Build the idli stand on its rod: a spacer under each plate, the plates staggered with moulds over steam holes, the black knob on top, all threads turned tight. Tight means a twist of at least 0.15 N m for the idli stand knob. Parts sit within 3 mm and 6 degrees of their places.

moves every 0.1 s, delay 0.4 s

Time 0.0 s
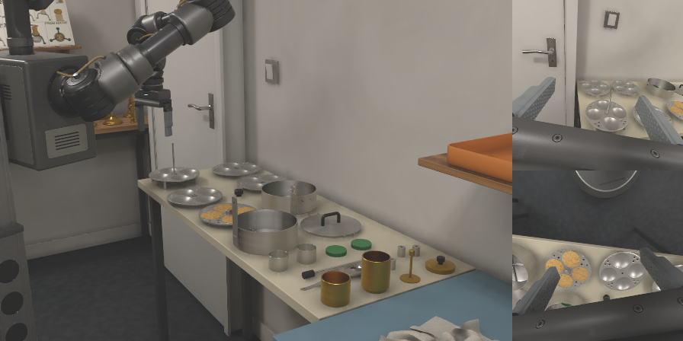C517 R420605681500600500424500565110e467515646 L354601780596507529528510405110e247634734

hold
B504500499
B516500496
B531500493
B544500490
B553499487
B557499486
B555499488
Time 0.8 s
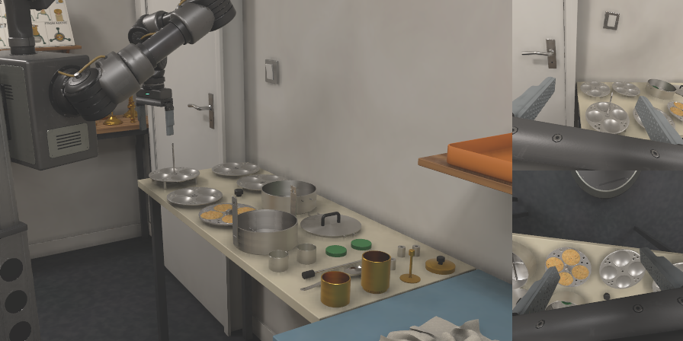C517 R422604683501600501424500565110e469515647 L357600782596506528527511404110e249634736

B548500491
B538500492
B524500494
B510500496
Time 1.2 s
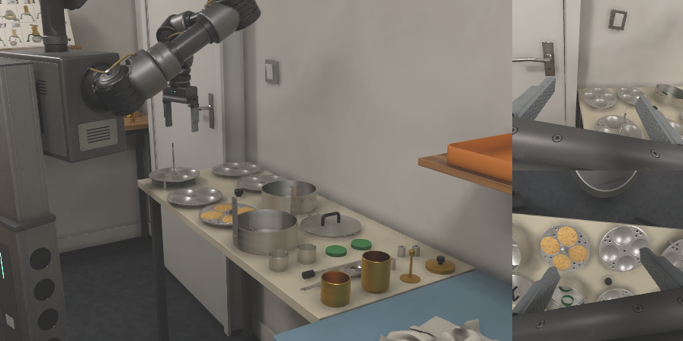C517 R441605698500600500427500568110e483515659 L379601800597507524524510403110e267634756

hold
hold
hold
hold
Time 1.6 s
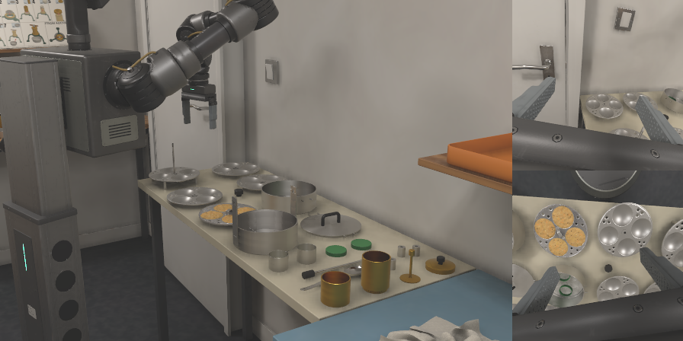C517 R452606707500600500428500570110e495515668 L393602810597507522521510403110e281634770

hold
hold
hold
hold
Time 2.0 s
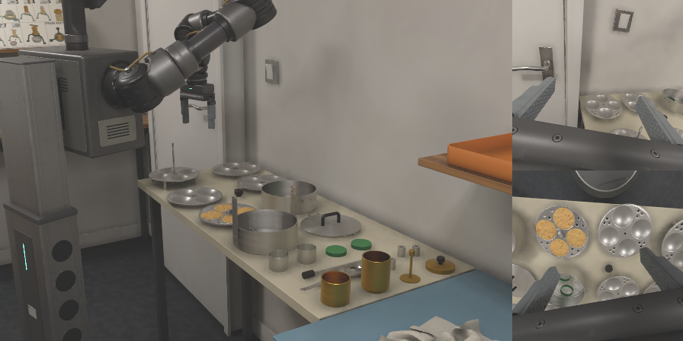C517 R450605706500600500428500570110e495515668 L391601809597507522521510403110e282634770

hold
R507501501500506500460
R515503501501514499460
R528506500502523498460
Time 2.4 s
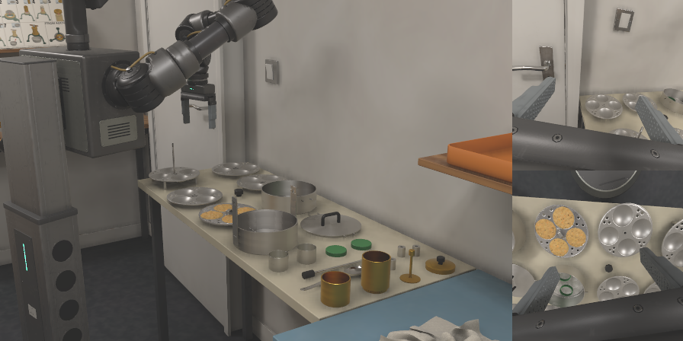C517 R451605706500600500428500570110e495515668 L392601809597507522521510403110e282634770

R540508499503531497460e511503477
R548509497504538497461e510500472
R550510494504541497500e513506471
R550511491505543497500e515513471
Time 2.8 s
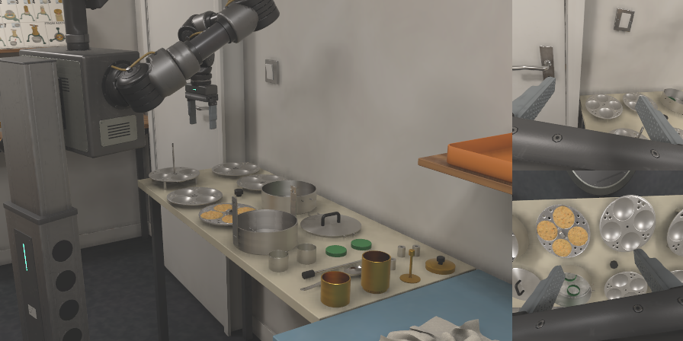C517 R455606707501600501439500579088e496516666 L392601809597507522521510403110e282634770

R549511488505543497500e515515471
R548511484506543497500e513515470
R546512481506543497500e512516469
R542512478506543497500e510516470
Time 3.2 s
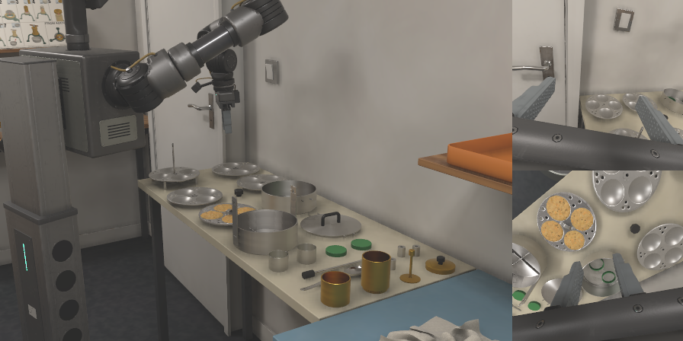C517 R475610704507600504491497600041e502519655 L392601809597507522521510403110e282634770

R542512475507543497500e509517467
R540513472508543497500e507517465
R538513468508542497500
R537513465508542497500
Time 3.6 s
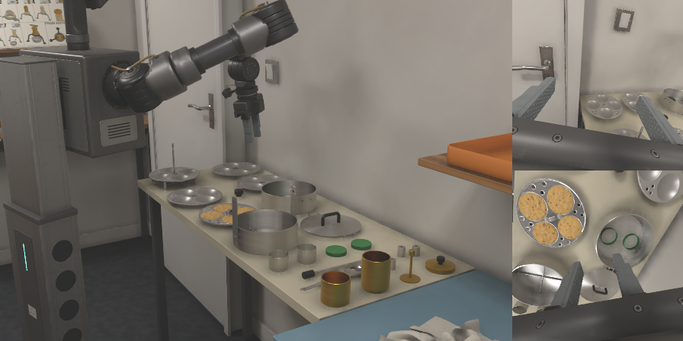C517 R496615697514599506553488584041e507526642 L392601809597507522521510403110e282634770

R535514462509543498500
R533514459509543497500
R531514457509542497500e496519459
R529513455510541497500e492518458
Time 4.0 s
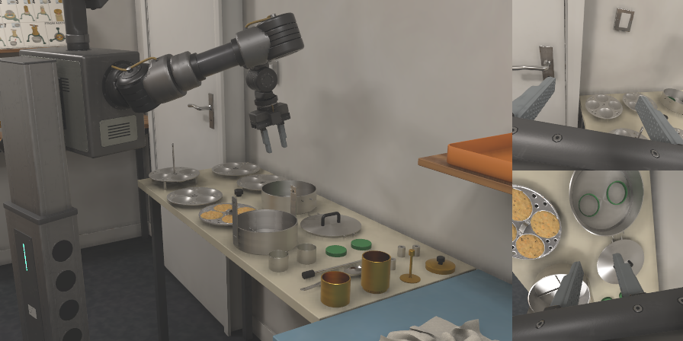C517 R512621684521598506591478534041e510533627 L392601809597507522521510403110e282634770

R528513455510541497500
R528514454510542496500
R528514454510541496500
R529514454511539496500
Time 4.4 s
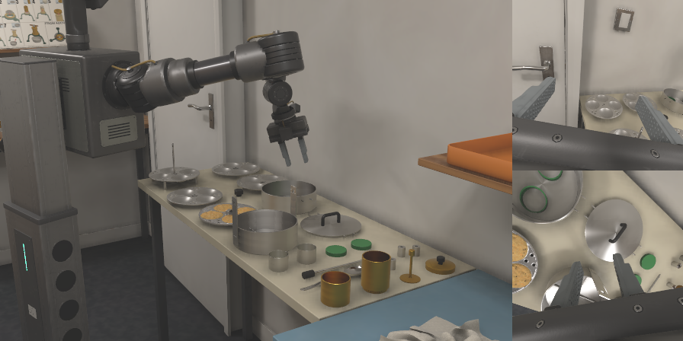C517 R526627666528596503592475470041e510543609 L392601809597507522521510403110e282634770

R529513454510536496500
R528513454508533495500
R528513454507530495500
R528514455506526495500
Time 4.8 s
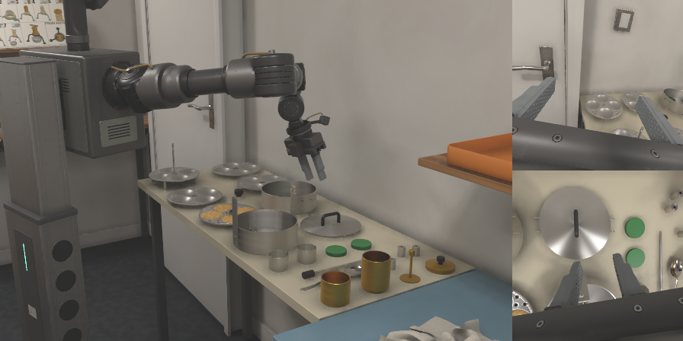C517 R538633646533594499555480419041e505553592 L392601809597507522521510403110e282634770

R528513454505522495500
R528513454504519496500
R528513455503518496500
R528515458503517496500
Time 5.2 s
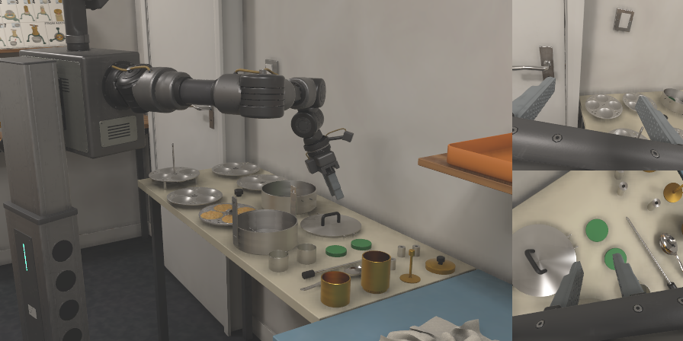C517 R550639625538592493508489401041e498562579 L392601809597507522521510403110e282635770

R527517462503515496500
R523519471502511496500
R518520482501508497500
R513516492500504498500
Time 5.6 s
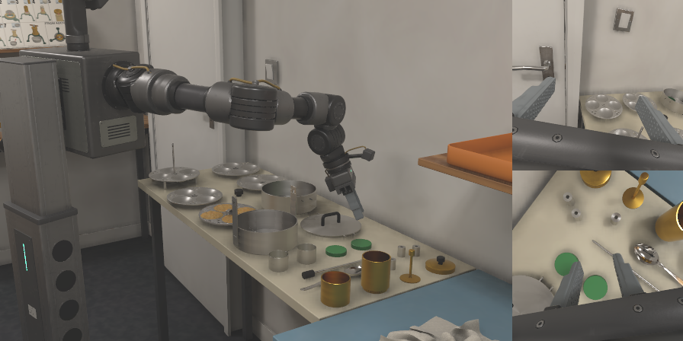C517 R562646605540591487478496402041e493567573 L392601809597507522521510403110e282635770

R507511498500502499500
R503505500
hold
hold
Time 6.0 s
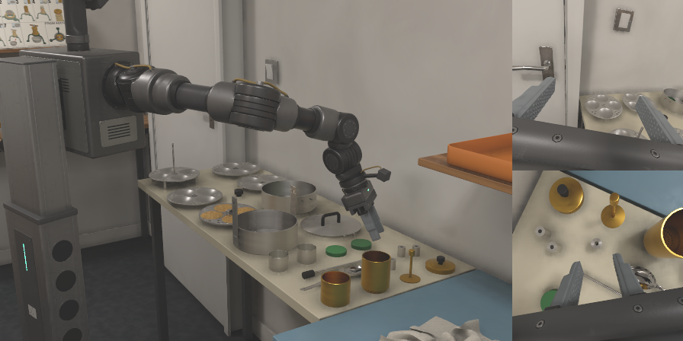C517 R570654593541590483462500407041e494568574 L392601809597507522521510403110e282635770

hold
hold
R500500501
R500500501
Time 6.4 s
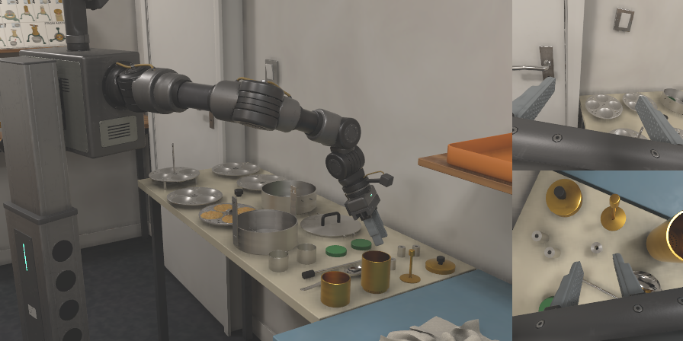C517 R572656593541589482461500408041e496567576 L392601809597507522521510403110e282635770

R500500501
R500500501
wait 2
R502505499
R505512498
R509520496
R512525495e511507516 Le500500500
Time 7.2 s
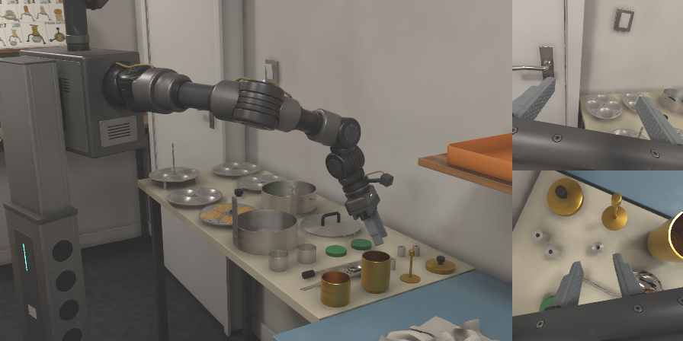C517 R572656593542589482461500408041e496567576 L392601809597507522521510403110e282635770

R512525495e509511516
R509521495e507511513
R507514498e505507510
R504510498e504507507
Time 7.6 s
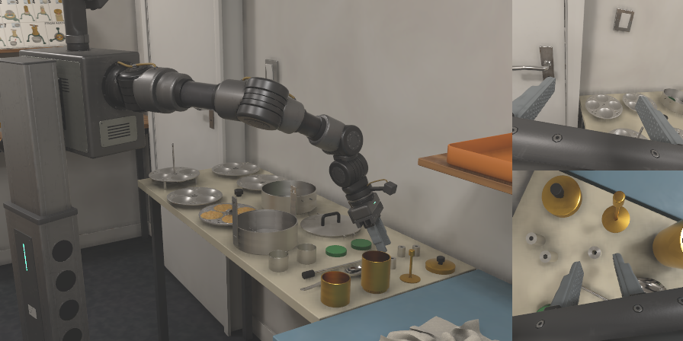C517 R575663592542589482461500408041e498567580 L392601809597507522521510403110e282635770

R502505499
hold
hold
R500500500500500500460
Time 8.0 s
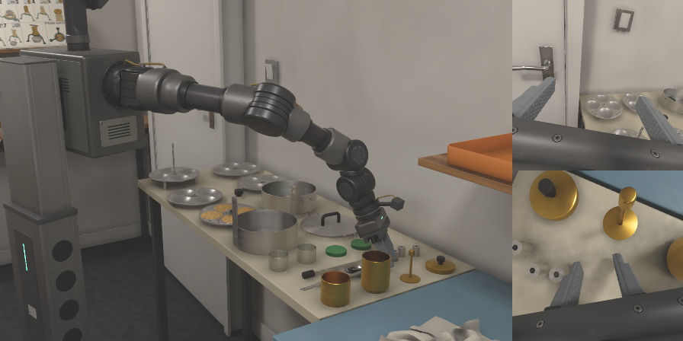C517 R578671590541589483461500408041e502571586 L392601809597507522521510403110e282635770

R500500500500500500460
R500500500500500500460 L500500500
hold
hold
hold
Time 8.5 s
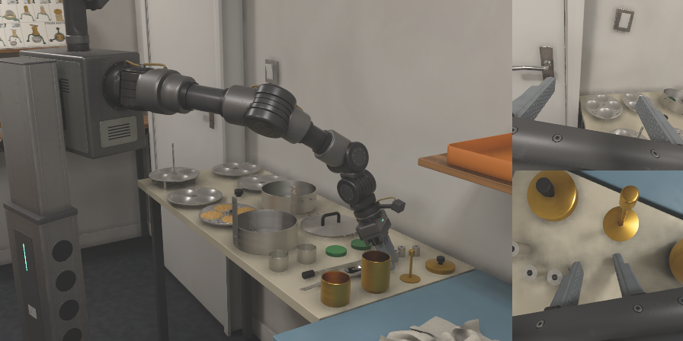C517 R579672590542589483461500408041e503572587 L392601809597507522521510403110e282635771

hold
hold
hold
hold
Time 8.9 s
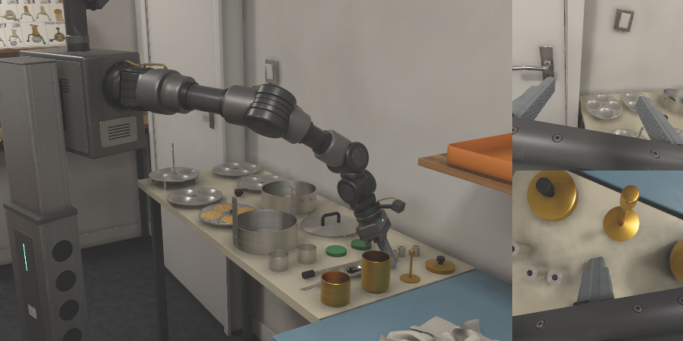C517 R579672590542589483461500408000e503572587 L392601809597507522521510403110e282635771

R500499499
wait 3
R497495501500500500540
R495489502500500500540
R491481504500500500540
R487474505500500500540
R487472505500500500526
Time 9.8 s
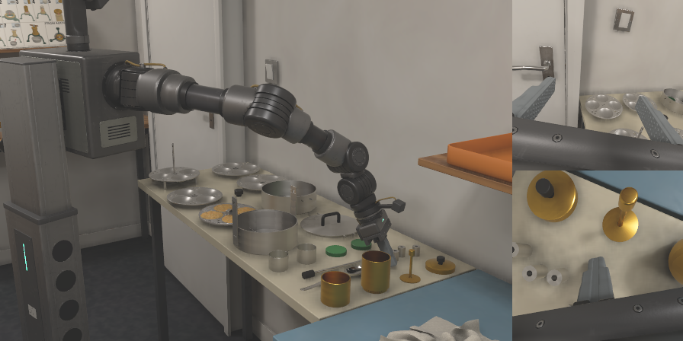C517 R579672590542589483461500408000e503572586 L392601809597507522521510403110e282635771

R489476504
R492484503
R496491502
R498496501
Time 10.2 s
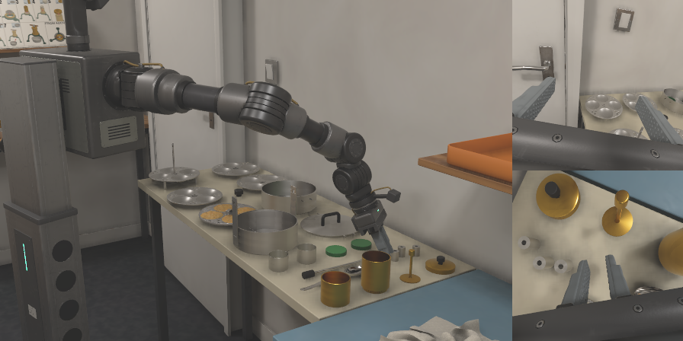C517 R575664591542589483461500408030e499569580 L392601809597507522521510403110e282635771

hold
R500500500
hold
hold
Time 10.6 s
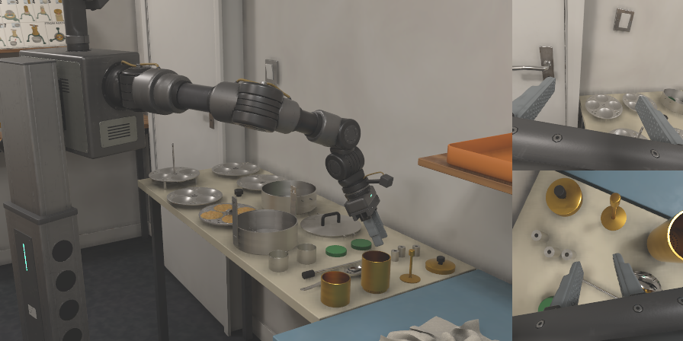C517 R572656593542589483462500408042e495568576 L392601809597507522521510403110e282635771

R501502502500498500500
R503503504500495500500
R505506506500491500500
R507508509500488500500
R508509510500486500500
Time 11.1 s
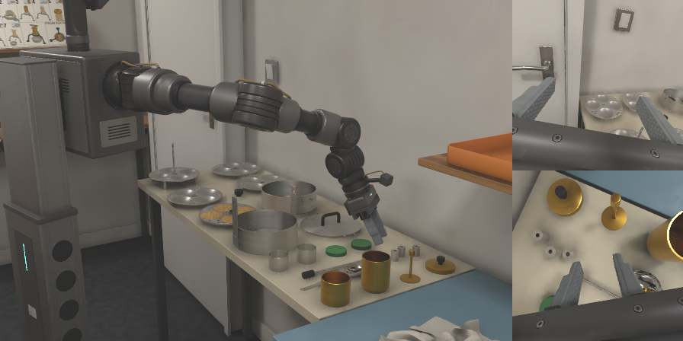C517 R572656593542589483462500408042e495568575 L392601809597507522521510403110e282635771

R508509511500486499500
R507510510500486499500
R507510510500486500500
R507509510501486500500
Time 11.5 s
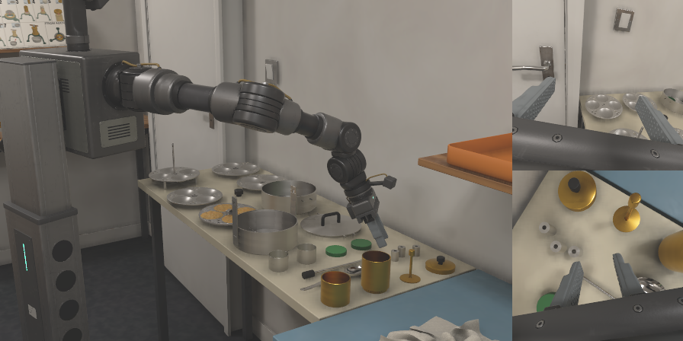C517 R574659596543589489476500403042e496568576 L392601809597507522521510403110e282635771

R508509509501488500500
R508514506500492500500
R509517504500495500500
R508515503
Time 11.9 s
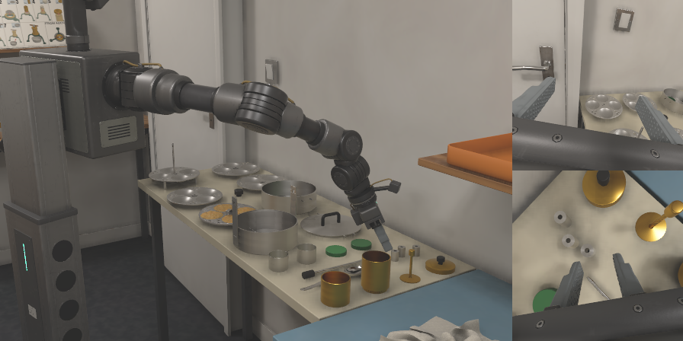C517 R578663600545589498497500400042e498569578 L392601809597507522521510403110e282635771

R506511501
R503506500
hold
hold
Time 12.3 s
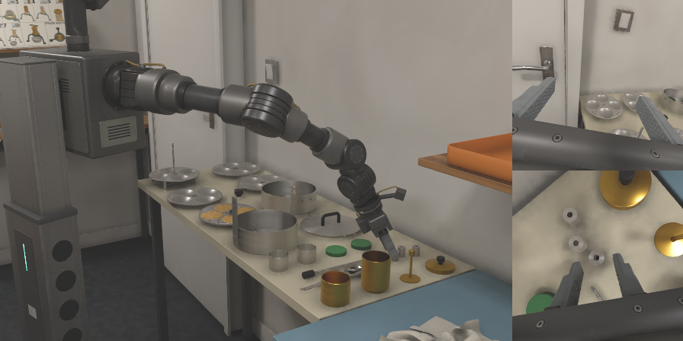C517 R581670603545589504508500400042e501571583 L392601809597507522521510403110e282635771

R499499500500500500460
R500500500500500500460
R500500500500500500462
hold
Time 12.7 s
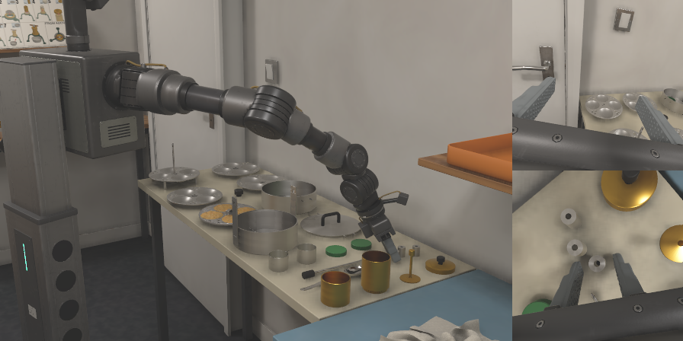C517 R583672603545589504508500400042e502573586 L392601809597507522521510403110e282635771

hold
hold
hold
hold
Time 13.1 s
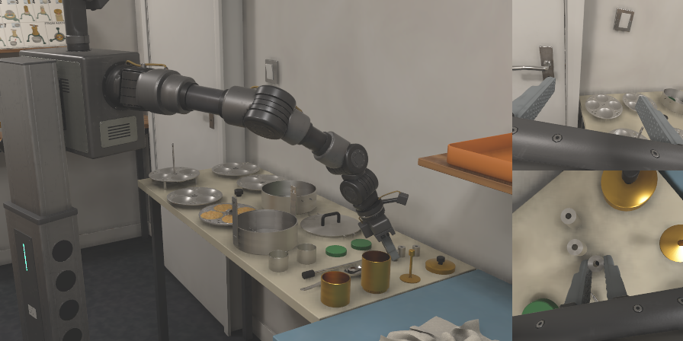C517 R582672603545589504508500400018e502573586 L392601809597507522521510403110e282635771

R499493499
R498485499
R496472500500499500500
R493460500500498500500
R490452502500497500500
R487449506500496500500
R484450512500495500500
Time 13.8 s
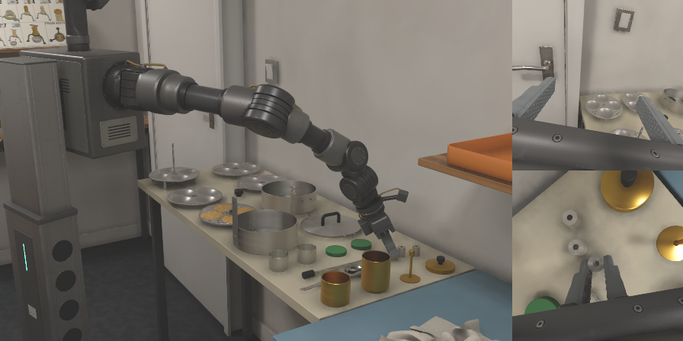C517 R582669603545589504508500400018e501572584 L392601809597507522521510403110e282635771

R481453518500493500500
R477459525500492501500
R473465532500491501500
R470474539500490500500
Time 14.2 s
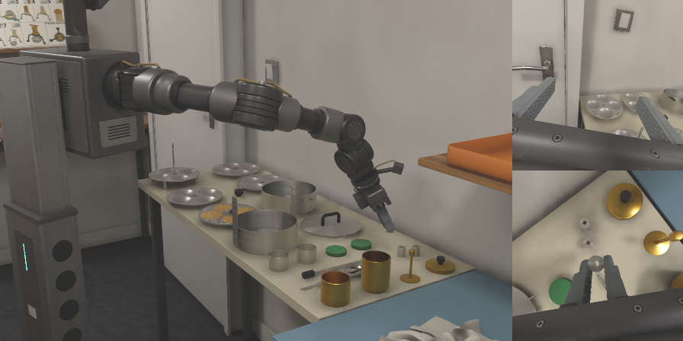C517 R578650604545589506512500401018e494567574 L392601809597507522521510403110e282635771

R468483543500489500500
R468490545500489501500
R467496547500489501500
R467499548500489501500
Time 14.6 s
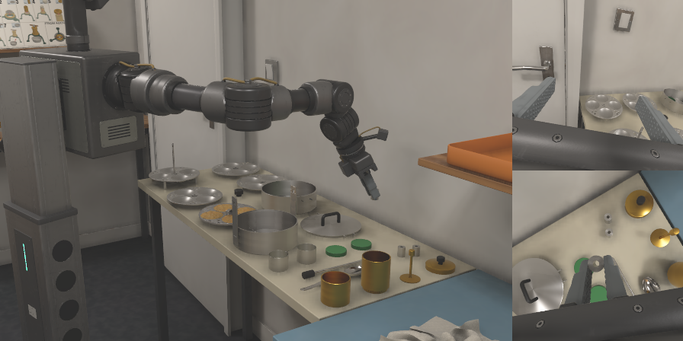C517 R568631614544589511523500403018e490566569 L392601809597507522521510403110e282635771

R467501547500489501500
R468501547500489501500
R467501547500489501500e516491523 Le500500499
R467501547500490501500
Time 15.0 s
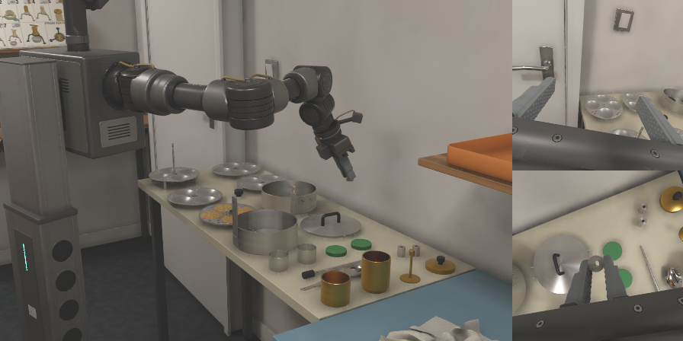C517 R555626633543589517539500408018e492565571 L392601809597507522521510403110e282635771

R468499547501490500500
R467501546500489500500
R466500546500489500500
R466499545500489501500
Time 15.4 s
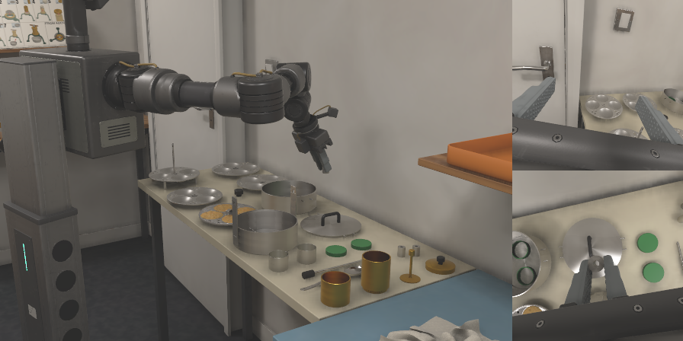C517 R541627653538589523553499415018e498563580 L392601809597507522521510403110e282635771

R465500544500489501500e515488542
R464500543500489500500
R464499543501489500500
R464500543501490501500
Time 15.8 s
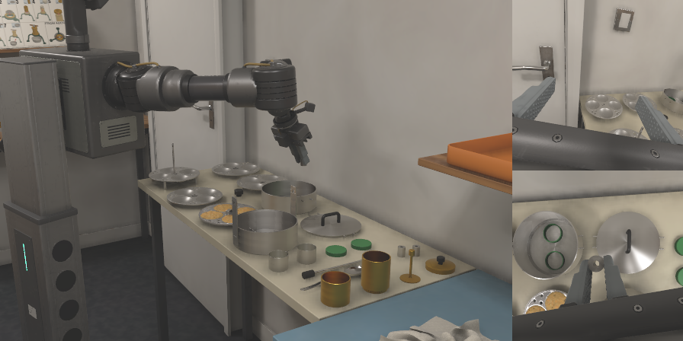C517 R527626674535589529565499424018e507559594 L392601809597507522522510403110e282635770

R463500543500489501500e506485553
R462500542500489500500e502481556
R462499541500489500500e499487554
R461500540500490500500e496493554
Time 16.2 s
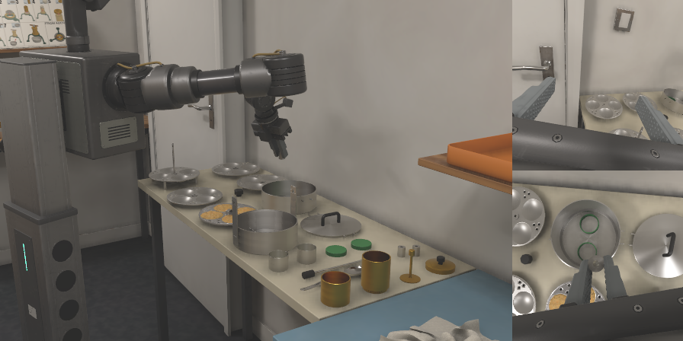C517 R512626693529589535577499436018e513554613 L392601809597507522522510403110e282635771

R460500540500490500500e493494555
R460500539500489500500e489496554
R460499538501489500500e487496549
R459500537501489500500e484498548
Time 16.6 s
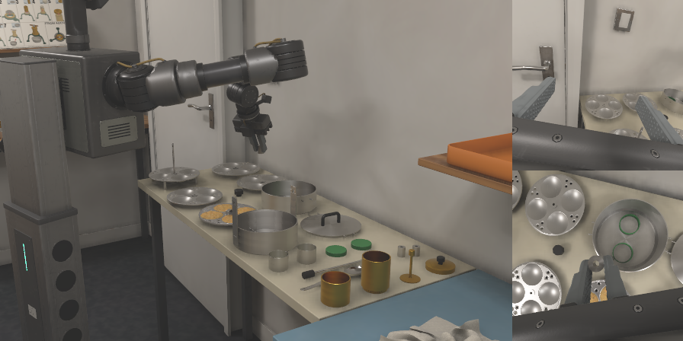C517 R497626711523589539586500449018e515548637 L392601809597507522521510403110e282635770

R458500537500489500500e481499548
R458500537500489500500e479499545
R458499537500489501500
R457499535500490501500
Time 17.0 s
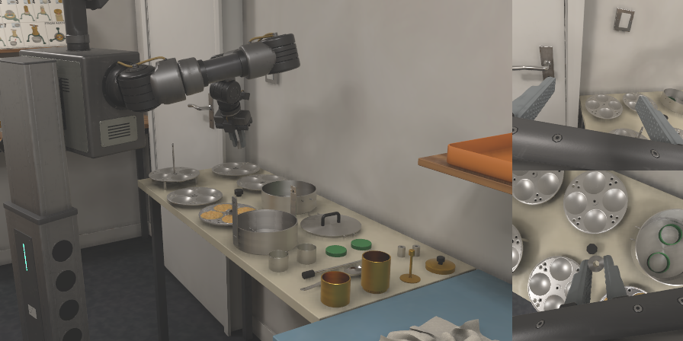C517 R479626729517589542593500463018e510546661 L392601809597507522522510403110e282635770

R457499535501490500500
R457500535501489500500
R457500535500489500500
R457500535500490500500e469501533
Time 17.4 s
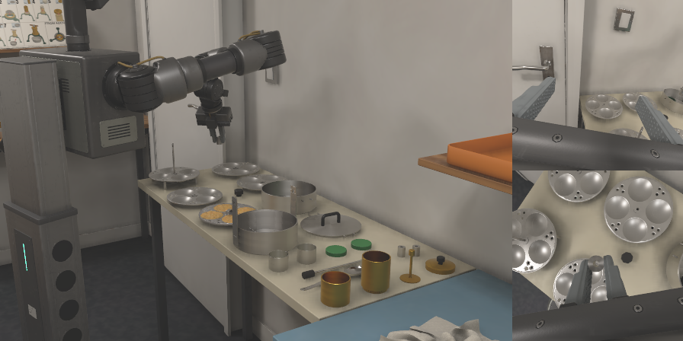C517 R462627745510589544598500479018e502546681 L392601809597507522522510403110e282635771

R457500536501490500500e466501532
R460499534501490500500e468505528
R462500531501490500500e472511524
R470505524500492500500
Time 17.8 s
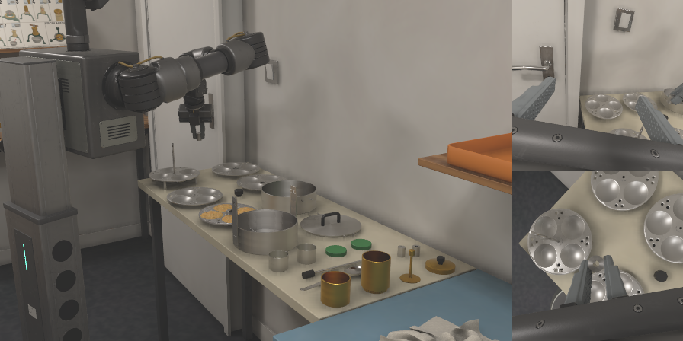C517 R443626761503589545600500495018e490547698 L392601809597507522522510403110e282635771

R479510518500495501500
R489511510501497501500
R496510503501499500500
hold
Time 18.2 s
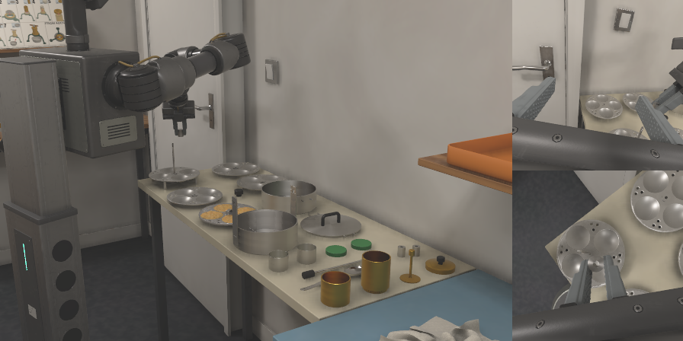C517 R425627776496589545600499510018e476550710 L392601809597507522522510403110e282634770

R500502499
hold
hold
hold
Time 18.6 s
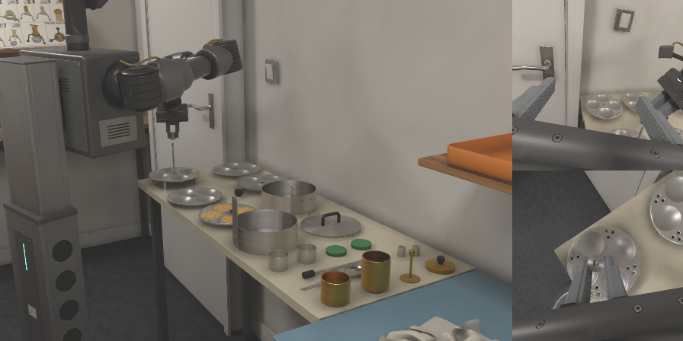C517 R419631781493589545599500515018e471554714 L392601809597507522521510403110e282635770

R500500499
R499501498
R499502497
R499503498
R500503499
R500504500
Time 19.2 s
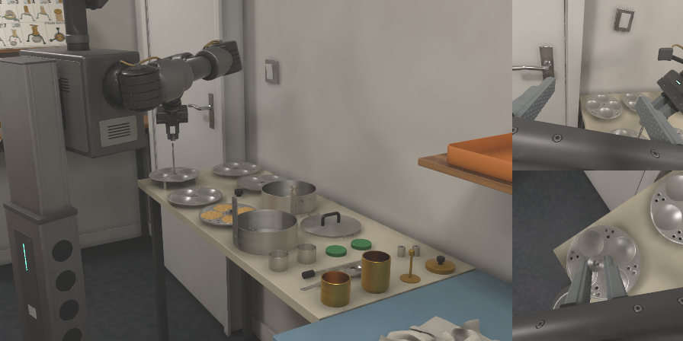C517 R419632781494589545599500515018e471554715 L392601809597507522521510403110e282634770

R500505500
R500505500
R500505500
R500505499
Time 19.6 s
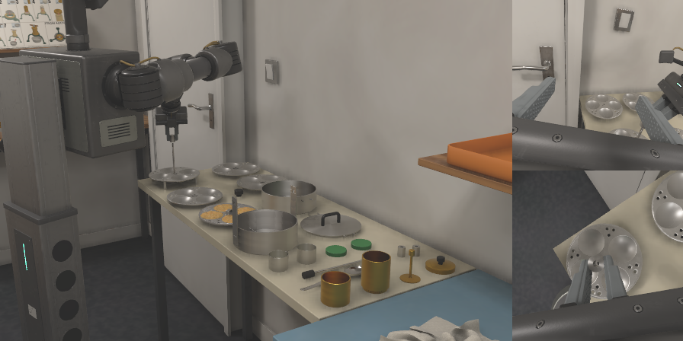C517 R419633780493589545599500515018e471555715 L392601809597507522521510403110e282634770

R500505499
R500505500
R500505500
R500505500
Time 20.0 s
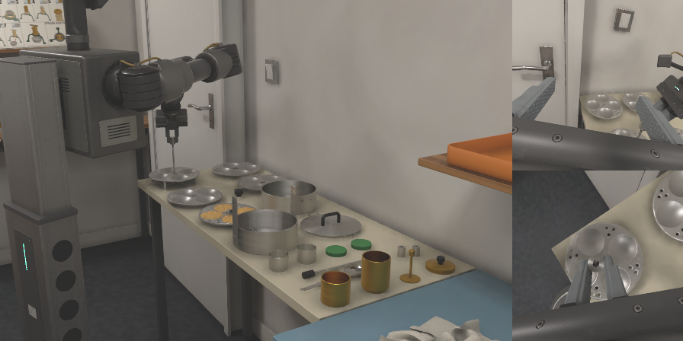C517 R419635780494589545599500515018e471557715 L392601809597507522521510403110e282634770

R500504500
R500504500
hold
hold
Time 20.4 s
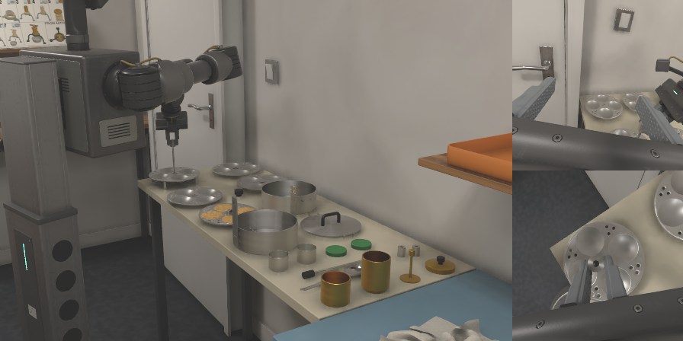C517 R419637780493589545599500515018e471558715 L392601809597507522521510403110e282634770

hold
R501505499
R501512499
R500521500
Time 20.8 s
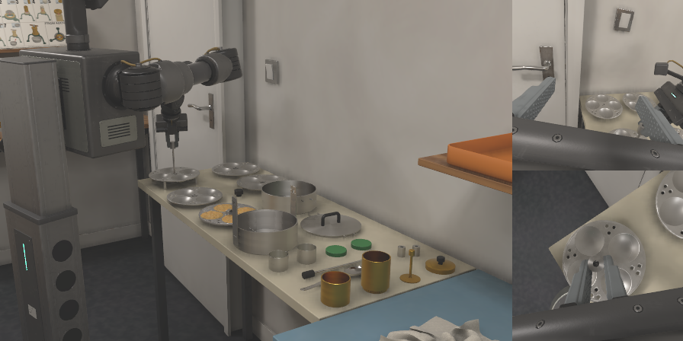C517 R419639780494589545599500515018e471560715 L392601809597507522521510403110e282634770

R500527500
R500530500
R500531500
R500529499
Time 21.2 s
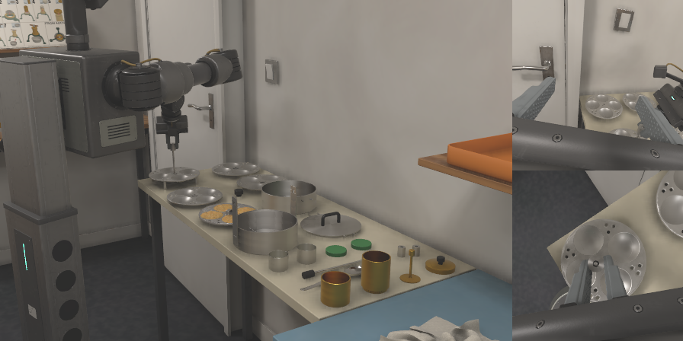C517 R419642780494589545599500515018e471562715 L392601809597507522521510403110e282634770

R500525499
R500518500
R500510500500500500524
R500505499
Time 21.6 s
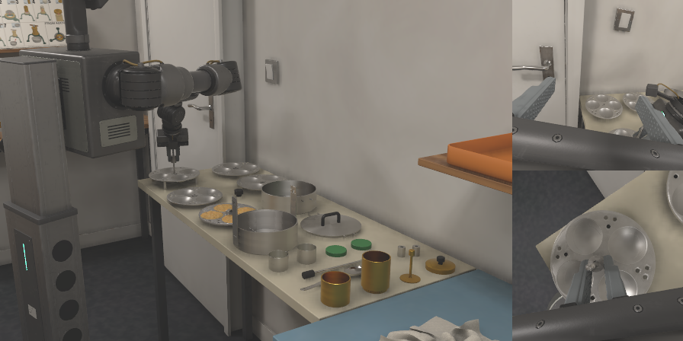C517 R419654780494589545599500515018e471571715 L392601809597507522521510403110e282634770

hold
hold
R501499500
hold
